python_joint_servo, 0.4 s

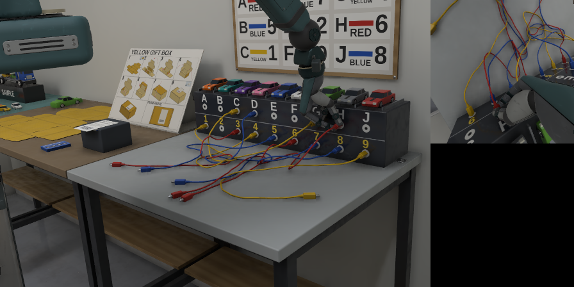R joints -2 76 62 29 -130, 731 -9 102, 58 -44 -69, -38 60 -70, 0, tips 17 38 124, 17 58 126, 7 45 63. Torso joints 809. Base. Camera -28 -909 407, 41 87 -28, 89 -44 -7
arm.servo_j([-0.040, 1.318, 1.074, 0.512, -2.263])
arm.gripper.move(0.000)
arm.move_thumb(0.017, 0.038, 0.124)
arm.move_index(0.017, 0.058, 0.126)
arm.move_middle(0.007, 0.045, 0.063)
torso.move(0.809)
base.move(0.000, 0.000, 0.000)

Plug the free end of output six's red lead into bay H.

arm.servo_j([-0.040, 1.308, 1.099, 0.496, -2.264])
arm.move_thumb(0.017, 0.066, 0.111)
arm.move_index(0.023, 0.026, 0.109)
arm.move_middle(0.007, 0.045, 0.064)
